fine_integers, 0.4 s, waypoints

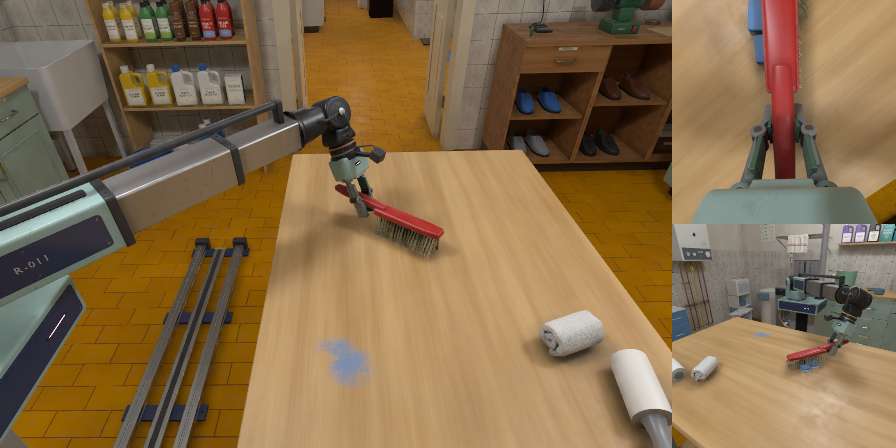R 709 467 42, 35 -27 -90, -61 -79 0, 20. Base. Camera 660 -365 611, -2 80 -59, 100 1 -3
70927,46698,4213,27684,-9503,6416,2021,0,0,0

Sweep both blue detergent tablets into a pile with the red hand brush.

76508,51202,4225,27441,-10202,6259,0,1,-19,0
